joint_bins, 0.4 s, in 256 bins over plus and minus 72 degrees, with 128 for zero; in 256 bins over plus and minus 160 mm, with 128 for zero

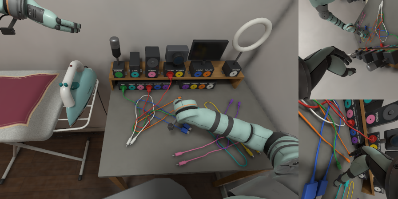R joints 17 50 -35 123 37 -108 77, 417 -309 45, -1 -44 -90, 100 -1 0, 60, tips 13 -10 103, 13 88 104, 6 36 62. L joints 84 32 -32 46 147 -100 -101, 637 46 380, 53 -66 -53, 78 63 0, 20, tips 13 -23 105, 18 -55 105, 4 -56 105. Torso joints 265. Base. Head -19 46. Camera 121 -27 605, 57 -22 -79, -32 -95 3

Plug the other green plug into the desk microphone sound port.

129 129 121 128 116 128 127 131 128 139 129 128 116 129 128 128 128 128 128 128 128 128 128 128 64 128 128 128 128 128 128 128 128 128 128 128 128 128 128 128
